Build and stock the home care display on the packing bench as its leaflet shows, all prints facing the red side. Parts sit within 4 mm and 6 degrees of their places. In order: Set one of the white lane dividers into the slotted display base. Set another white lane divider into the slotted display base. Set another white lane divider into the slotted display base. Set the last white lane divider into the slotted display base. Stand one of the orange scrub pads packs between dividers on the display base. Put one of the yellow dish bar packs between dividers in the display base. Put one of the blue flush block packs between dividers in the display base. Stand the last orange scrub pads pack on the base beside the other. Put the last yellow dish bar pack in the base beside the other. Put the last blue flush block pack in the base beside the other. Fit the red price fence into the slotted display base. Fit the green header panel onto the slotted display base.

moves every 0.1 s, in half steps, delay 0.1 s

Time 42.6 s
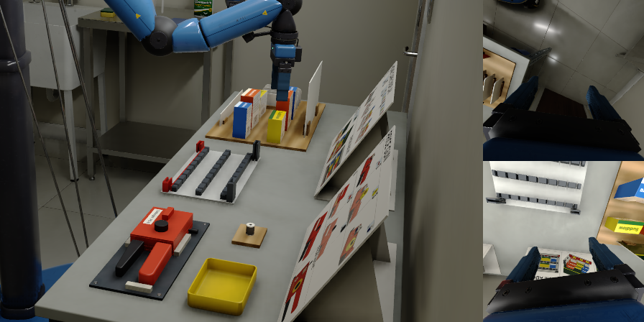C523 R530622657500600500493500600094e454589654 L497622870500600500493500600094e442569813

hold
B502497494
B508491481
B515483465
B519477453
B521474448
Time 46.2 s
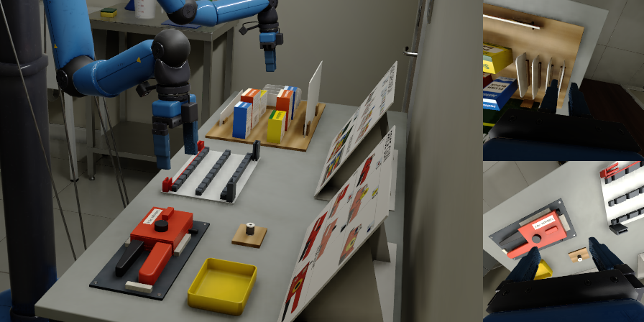C523 R471636568508599493548502588094e412607621 L534646810514599496523500597024e459591769

R414522438504516506500
R414520438504514506500
R416520437504512508500
R422520439506508508500
R426518445506502506500
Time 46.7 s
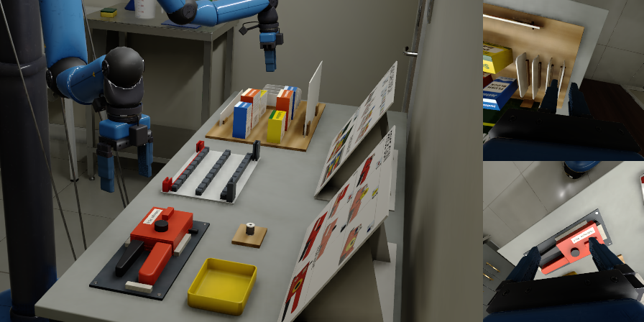C523 R447642551502600497559501581094e407608619 L534646810514599496523500597024e459591769

R441512456503500503500
R461508467
R479504482
hold
R498500499
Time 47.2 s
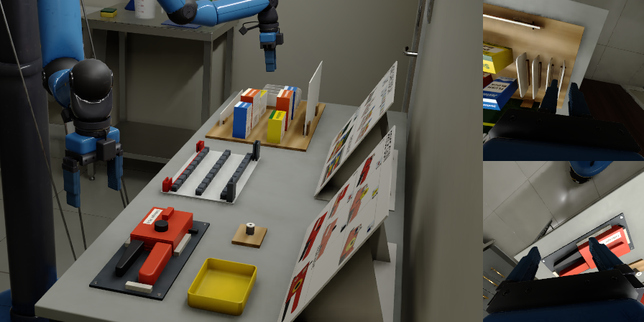C523 R435645542500600500560500580094e406607614 L534646810514599496523500597024e459591769

hold
hold
hold
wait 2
R501498498 L501500498
hold
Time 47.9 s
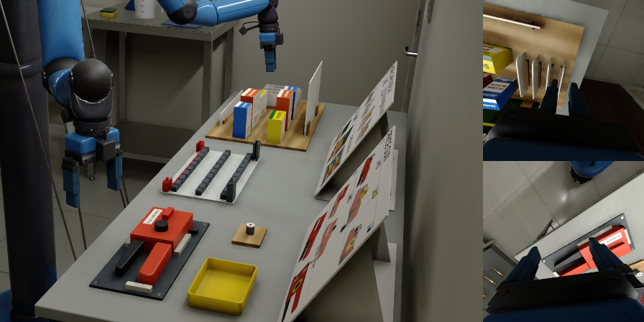C523 R435645542500600499560500580094e406607614 L534646810513599496523500597024e459591769

hold
hold
L510518495500502500500
L520538492
L527552490
L529558491
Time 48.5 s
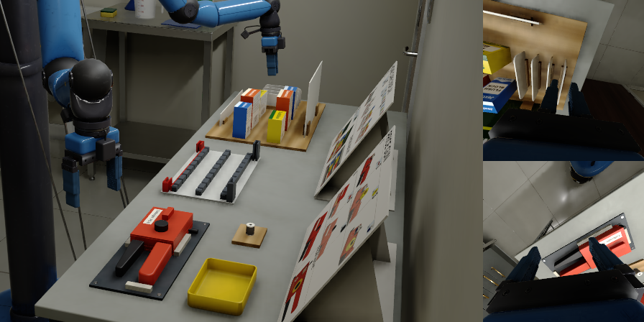C523 R435645542500600499560500580094e406607613 L537650808513599496524500597024e460590769

L517548493
L505536498
L500526500
L497516501
L497508501
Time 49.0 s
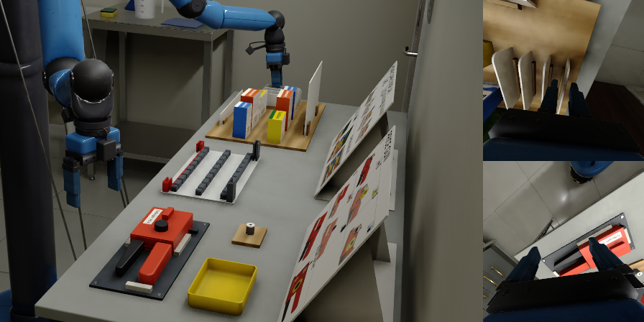C523 R436645542500600499560500580094e406607613 L541662807513599496524501597024e465586771

L500502500
hold
L500500500500500500476
L500500500
hold
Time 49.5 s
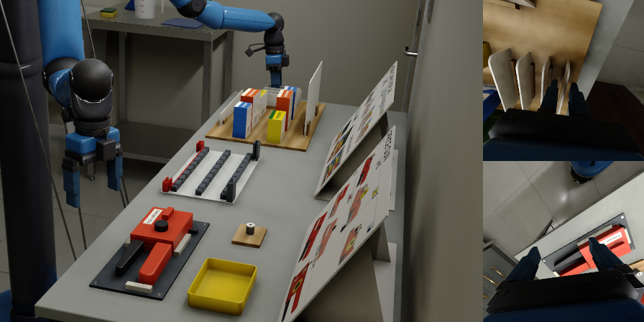C523 R436645542500600499560500580094e406607613 L540663807513599496524500597024e465585771

hold
hold
hold
hold
hold
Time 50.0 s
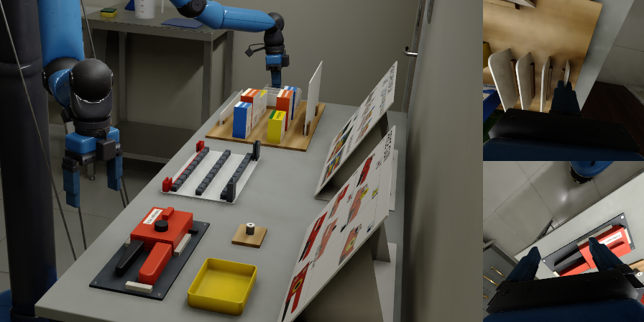C523 R436645542500600499560500580094e406607613 L540663807513599496524500597002e465585771

L500482500
L498462499
L497436490
L493418478
L487414459
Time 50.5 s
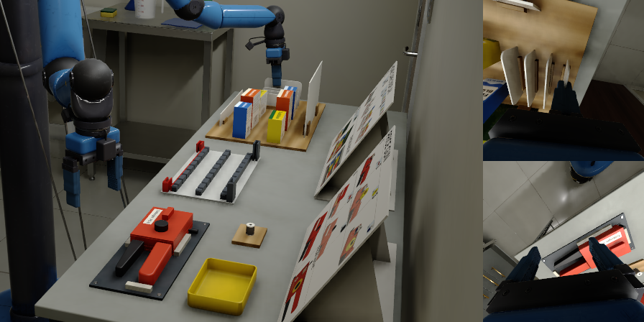C523 R436645542500600499560500580094e406607613 L540655806514599496524500597002e463588769

L481424438
L477438420
L472454410
L470468405
L469478400
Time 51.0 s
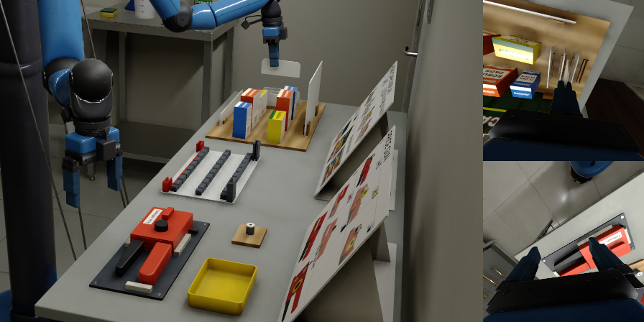C523 R436645542500600499560500580094e406607613 L535636789514599497524500597002e455596759

L470486398
L470492398
L470496398
L468500398
L469502396
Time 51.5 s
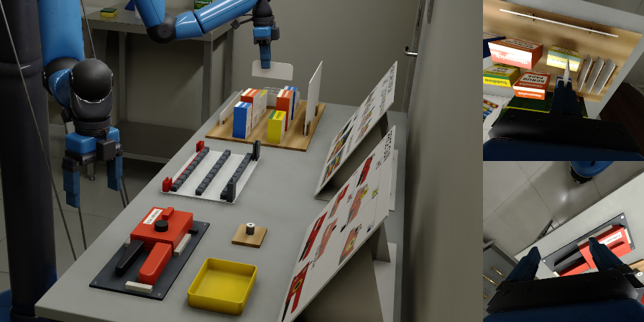C523 R436645542500600499560500580094e406607613 L526632761514599497524500597002e445603747

L469500396
L470500398
L469502400
L468502398
L470500398
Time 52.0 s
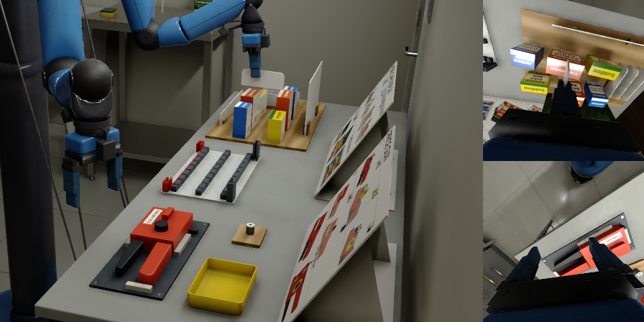C523 R436645542500600499560500580094e406607613 L517632733514599497524500597002e436606739

L470502398
L470500398
L470500398
L470500398
L470500398
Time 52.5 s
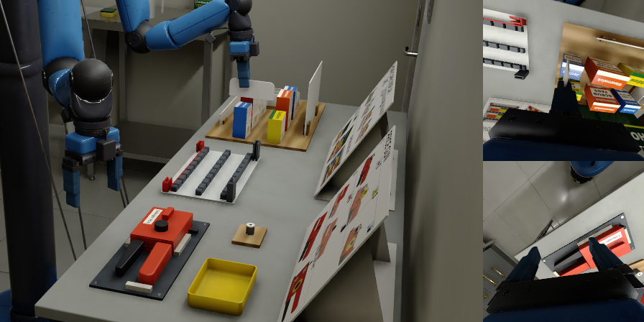C523 R436645542500600499560500580094e406607613 L509633704514599497524500597002e432607732

L470500398
L468502398
L468500398
L470500396
L470500398
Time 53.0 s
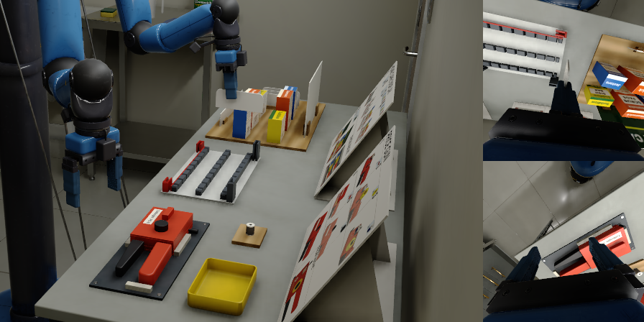C523 R436645542500600499560500580094e406607613 L500633676514599497524500597002e434605723

L470500398
L470500398
L470502398
L470504398
L470506398
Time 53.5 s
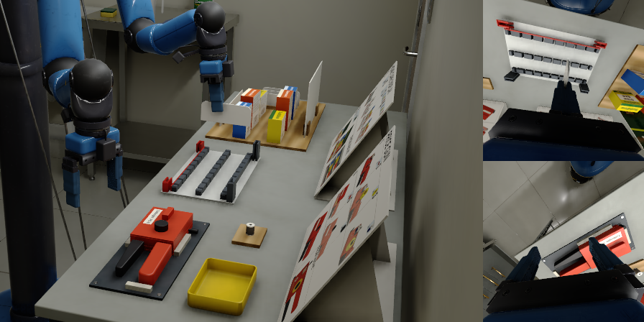C523 R436645542500600499560500580094e406607613 L491633648514599497524500597002e436600709

L470510398
L469516400
L470524403
L475534413
L479542431
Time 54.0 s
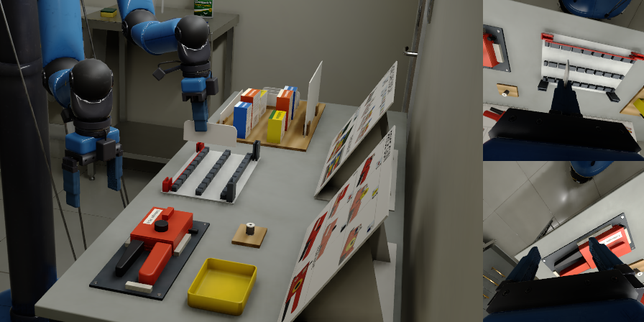C523 R436645542500600499560500580094e406607613 L483638620513599497524500597002e438591692

L488534462
L498516489
hold
L501500503500500500500
hold
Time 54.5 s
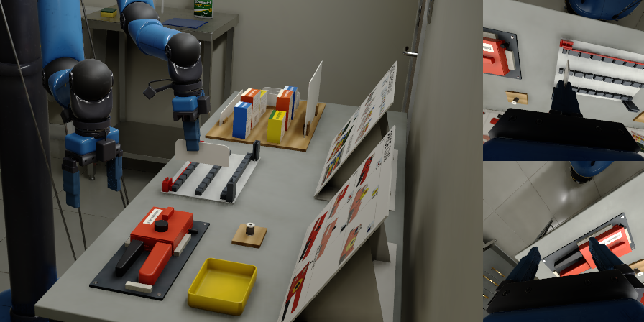C523 R436645542500600499560500580094e406607613 L480645610513599496524500597002e438586685

hold
L502500501 B500499499
L504500506500498500500 B500499496
L509500512500496500500 B500500492
L513500517500496500500 B500500488
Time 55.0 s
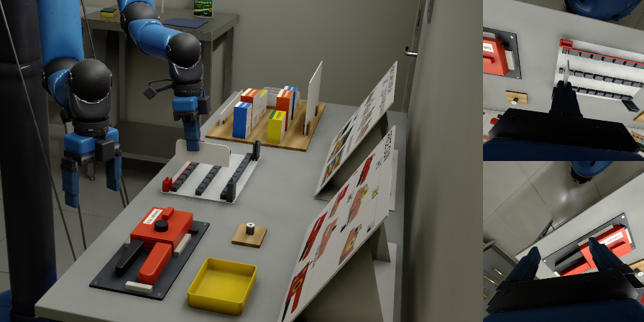C523 R435645541500600499560500580094e405607613 L480645610513599496524500597002e438586685

L517498523500494500500 B500500485
L518498521500494500500 B500500484
L515500518501494498500 B500500485
L510500514 B500500488
L506500508500498500500 B500500493
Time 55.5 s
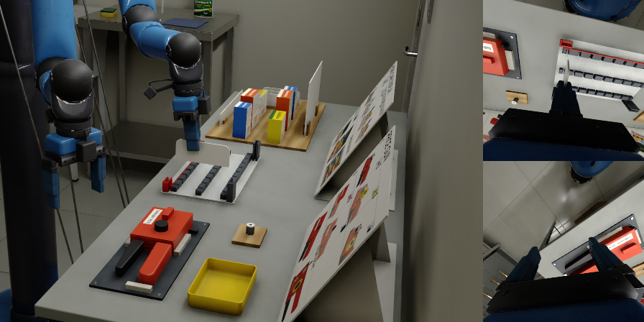C523 R427645539500600499564500577094e401607612 L480645610514599496524500597002e439588685

hold
L501498503
hold
hold
hold
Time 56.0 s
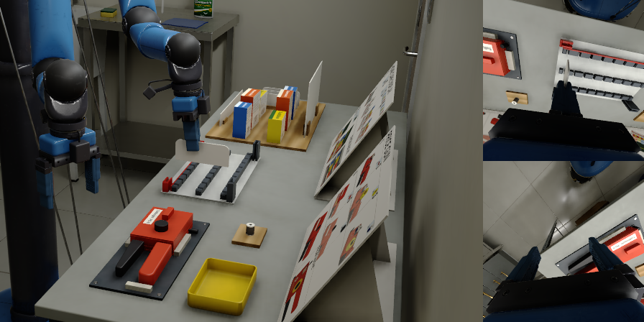C523 R425645538500600499565500576094e400607612 L480645610514599496524500597002e439589685

L497514501
L496532505
L496546505
L497550501
L500544500
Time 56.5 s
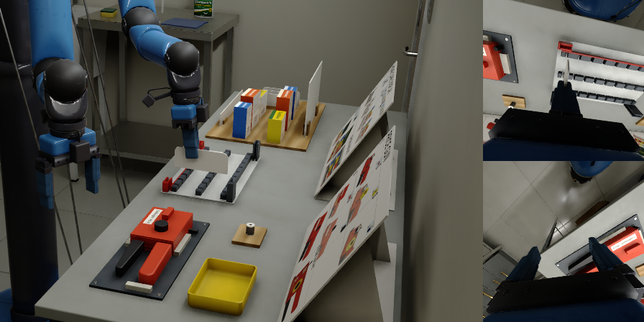C523 R425645538500600499565500576094e400607612 L479651611514599497524500597002e439589686

L500532500
L500518500
hold
L500500500
hold
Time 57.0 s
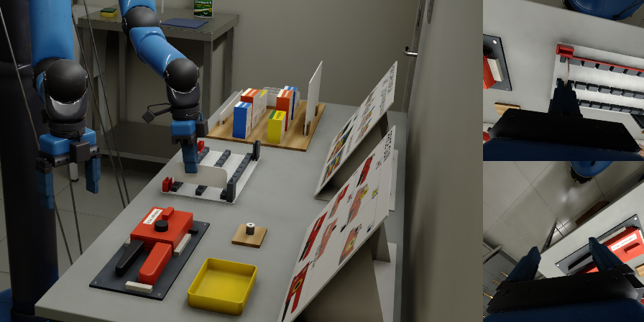C523 R425645538500600499565500576094e400607612 L479659611514599496524500597002e439589685

hold
hold
hold
L499498502
hold
L499500502
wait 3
L500500500498498495500
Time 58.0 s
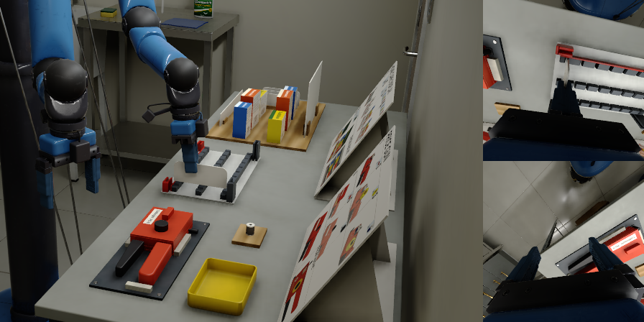C523 R425645538500600499565500576094e400607612 L479659611514599496524500597002e439589685

L498502499497498490500
L498506499499500491500
L500508500
L496508501500500500500
L494506500
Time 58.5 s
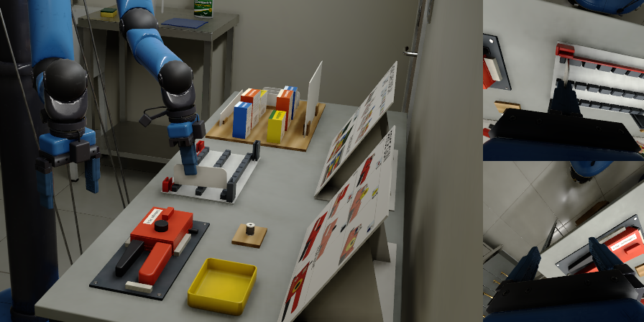C523 R425645538500600499565500576094e400607612 L479660611519598495523500597002e437590686

L496508501
L497510501501500503500
L499508502502500507500
L499508502503500510500
L499510502502500507500
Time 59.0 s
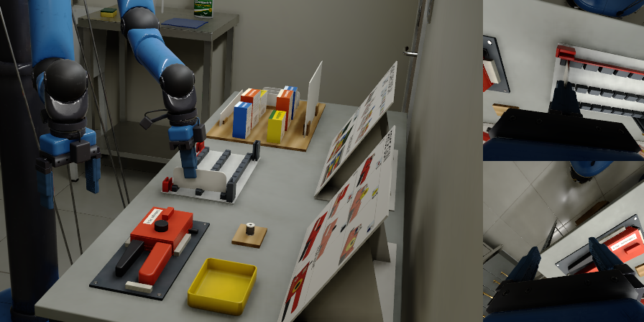C523 R425645538500600499565500576094e400607612 L479662611516599496524500597002e438589686

L499510502
L499506502
hold
hold
L499500502502500501510
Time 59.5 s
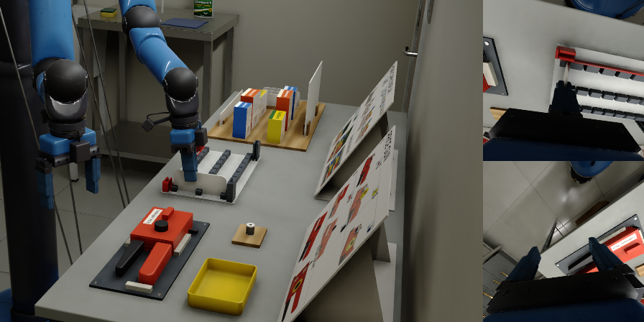C523 R425645538500600499565500576094e400607612 L479664611514599496524501597002e439588684

L499500502502500501506
hold
hold
L500498500499500502513
hold
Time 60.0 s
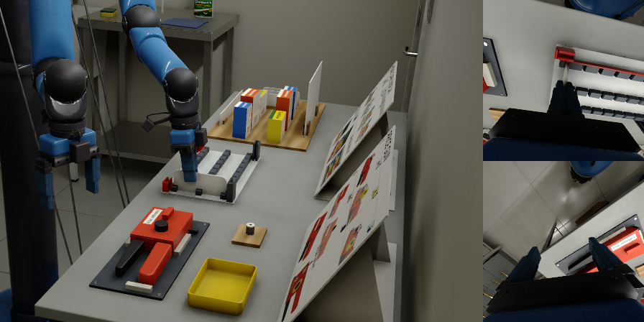C523 R425645538500600499565500576094e400607612 L479664611514599497524500597006e439588684

L500500500
hold
hold
hold
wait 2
L500474500
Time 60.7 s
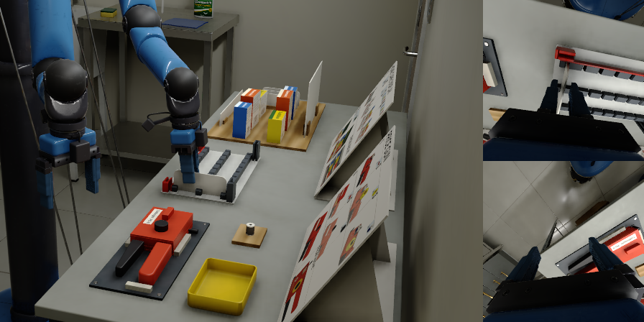C523 R425645538500600499565500576094e400607612 L479664611513599497524500597024e439588684

L501446504
L507428523
L514422545
L520436570
L528454590501498503500
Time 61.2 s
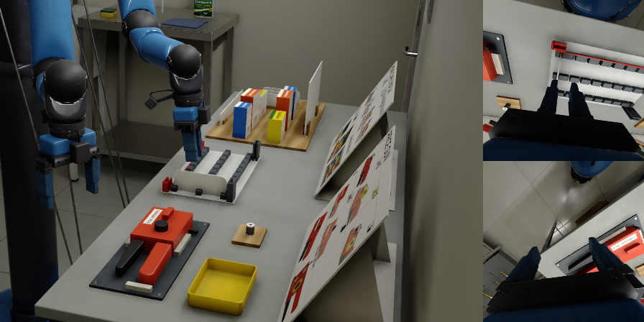C523 R425645538500600500565500576094e400607612 L480650616513599496524501597024e438593690

L531472600
L531482604503500503500
L531488604
L531492604501500503500
L531496604501500503500
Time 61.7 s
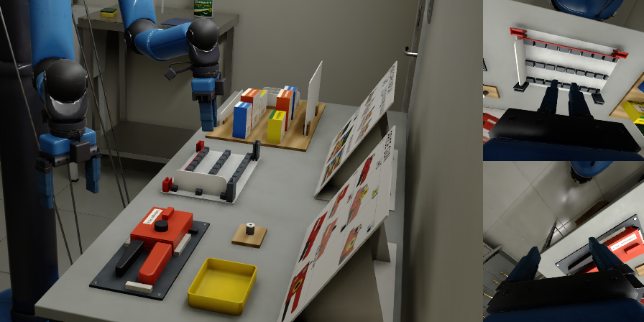C523 R425645538500600499565500576094e400607612 L489641642511599497523501597024e437602708

L531498604503500503500
L531500604503500503500
L531500604
L531500604501500503500
L531500604
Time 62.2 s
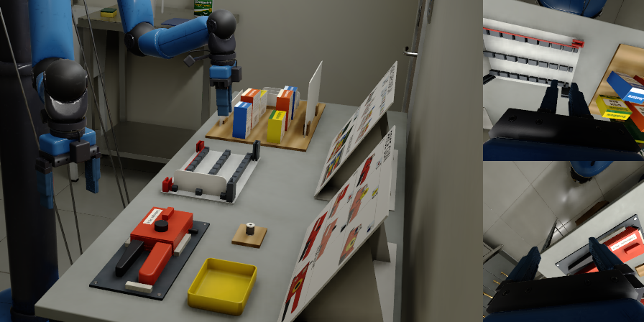C523 R425645538500600499565500576094e400607612 L497641671509600497524501597024e434606722

L531500604503500503500
L531500604
L531500604
L531500604501500503500
L531500604
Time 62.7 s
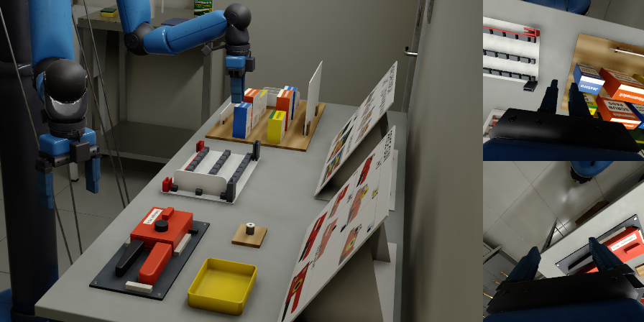C523 R425645538500600499565500576094e400607612 L506640700506600498524501597024e432607731

L533500605503500503500
L533500605
L533500605
L531500604501500503500
L531500604
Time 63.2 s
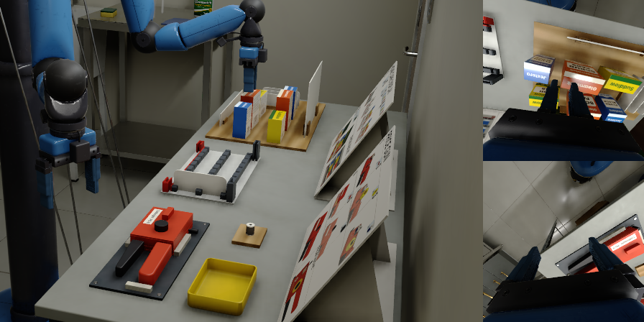C523 R425645538500600499565500576094e400607612 L515640729504600498524501597024e437607736

L533498605503500503500
L533498605
L533500605
L531502604501498503500
L531504604
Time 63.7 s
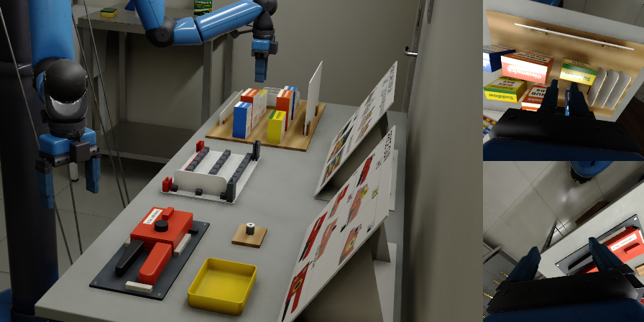C523 R425645538500600499565500576094e400607612 L524640758501600499524501597024e447603744

L533506605502500501500
L531510604
L532516602
L530526595
L527534581
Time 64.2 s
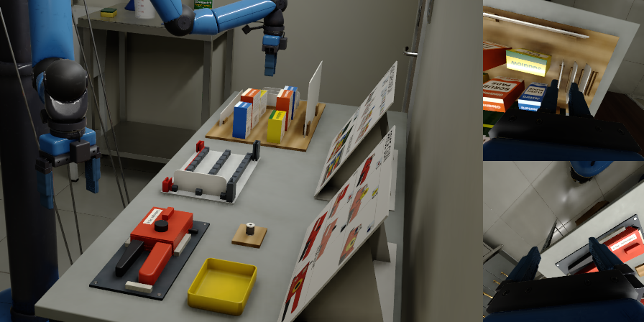C523 R425645538500600499565500576094e400607612 L532643786500600499523501597024e460596756

L518538553503500499500
L509538524
L502524507
L502508501
hold
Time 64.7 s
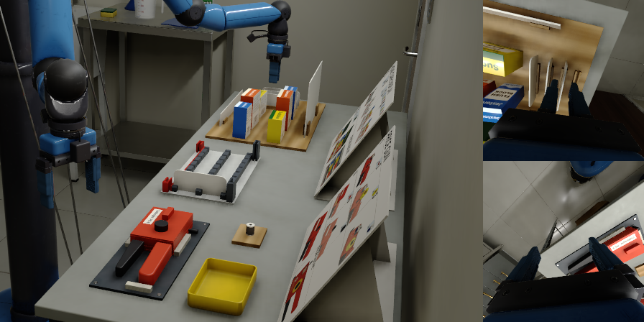C523 R425645538500600499565500576094e400607612 L536652799500600500523500597024e465590763

L500500500
hold
hold
L510518497
L517536495
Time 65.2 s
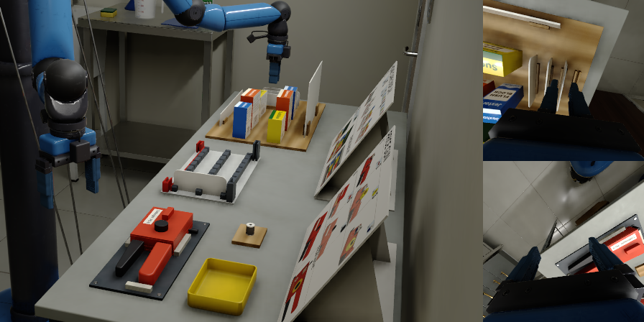C523 R425645538500600499565500576094e400607612 L536653799500600500523500597024e465590763

L512540496
L504534499500502500500
L500526500
L498518499
L500508500
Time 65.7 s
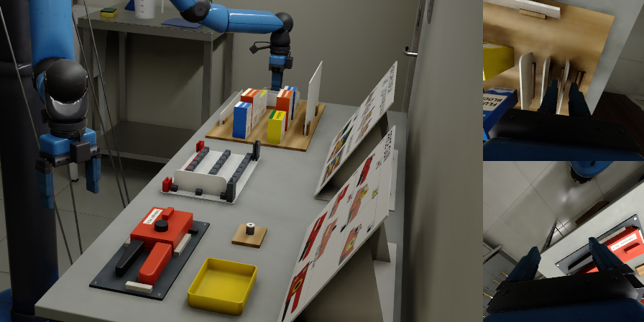C523 R425645538500600499565500576094e400607612 L539662798500600500524500597024e469587764

hold
hold
L500500500500500500476
hold
hold
hold
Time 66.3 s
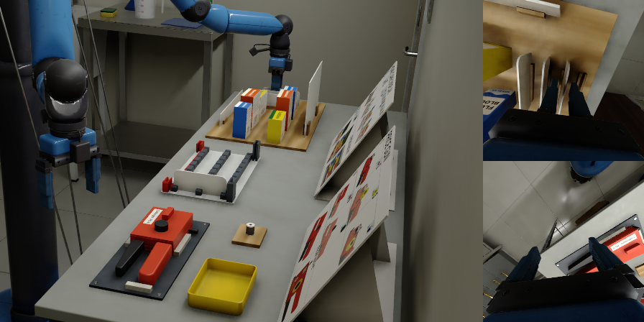C523 R425645538500600499565500576094e400607612 L539664798500600500524500597024e469587764

hold
hold
hold
hold
L498482499
L498460499
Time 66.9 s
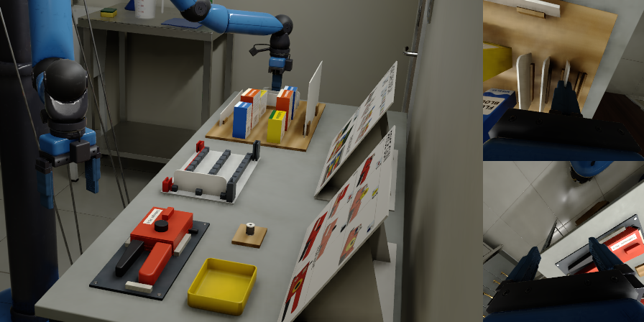C523 R425645538500600499565500576094e400607612 L539664798500600500524500597002e469587764

L496434492
L492414480
L487412457
L480420436
L473436419500500500500
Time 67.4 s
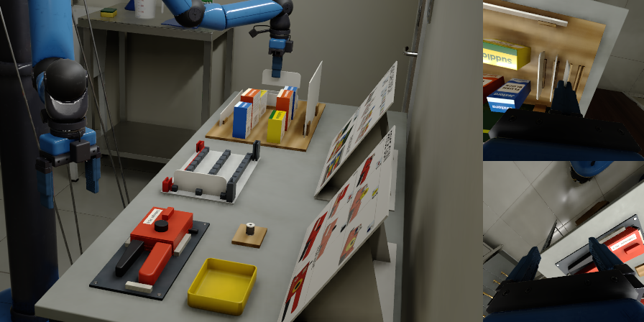C523 R425645538500600499565500576094e400607612 L537645794501600500524500597002e464592760

L468452408501500496500
L464468403501500490500
L463480400502500488500
L463490398500500487500
L463496398500500489500
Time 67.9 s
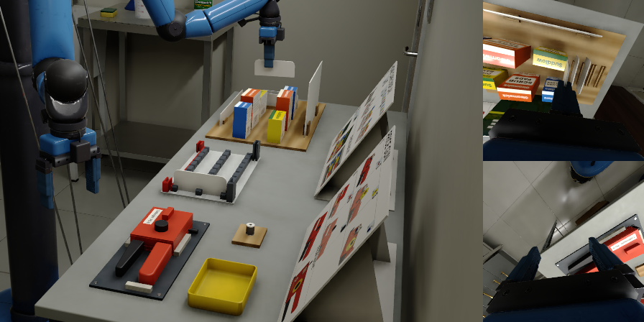C523 R425645538500600499565501576094e400607612 L529633769507600503524496597002e452601747

L464500396498500493500
L465502394495500496500
L465504394494500498500
L465504394494500498500
L465504393494500500500
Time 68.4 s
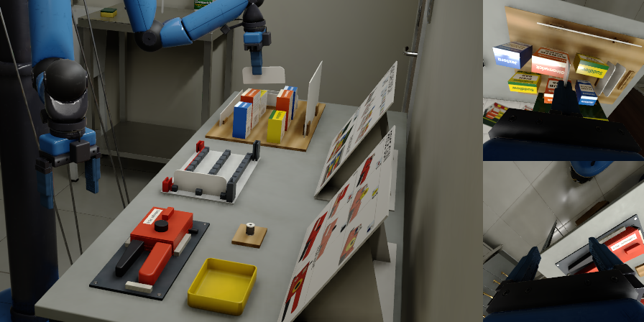C523 R425645538500600499565500576094e400607612 L519632740514599501523496597002e437607738

L465504393494500500500
L465504393493502502500
L465506393
L467506393495500502500
L467504393494500504500
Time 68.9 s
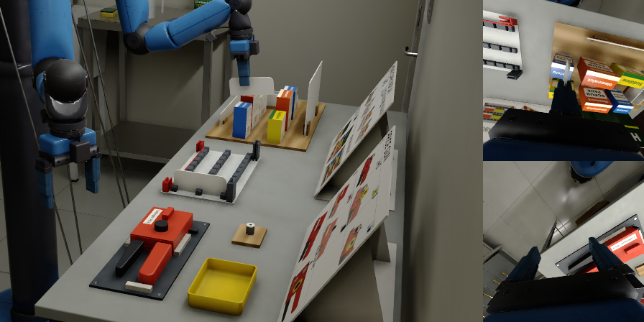C523 R425645538500600499565500576094e400607612 L509633710514599497524500597002e431608733

L467504393494500504500
L467504393496500505500
L467504393498500506500
L467504393498500506500
L467508393499502508500
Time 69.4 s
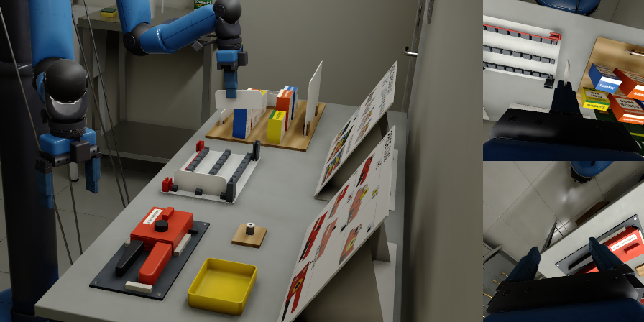C523 R425645538500600499565500576094e400607612 L500634681510599494523503597002e433607726

L469512394503502510500
L469518394507500511500
L470524396507500511500
L472534399506500508500
L472546405
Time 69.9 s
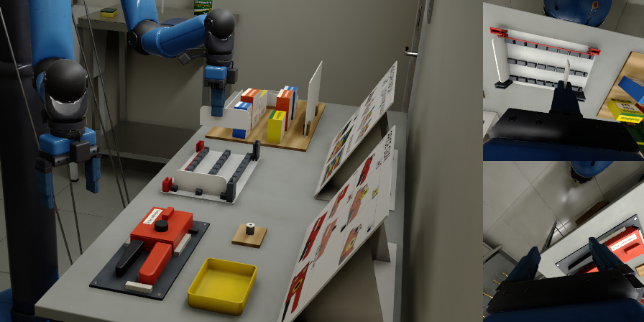C523 R425645538500600499565501576094e400607612 L491639652502600499524501597002e439602711

L476560424
L481570445
L490566469
L496550488
L499528497
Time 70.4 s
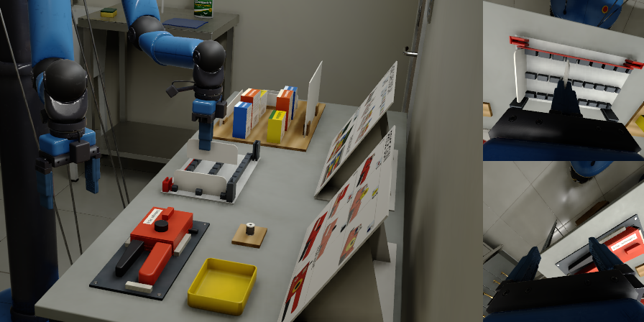C523 R425645538500600499565500576094e400607612 L486655634500600500524500597002e441597700

L500512500500500500500
hold
hold
hold
L501500498499500497500
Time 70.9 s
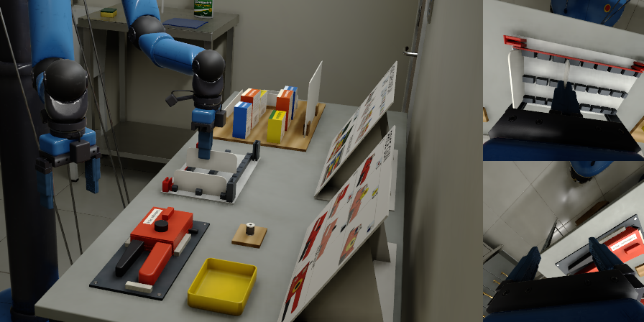C523 R425645538500600499565500576094e400607612 L485659634500600500524500597002e441597700

L501504498499500491500
L501508498499500491500
L500510500498500495500
L497510501
L496508501
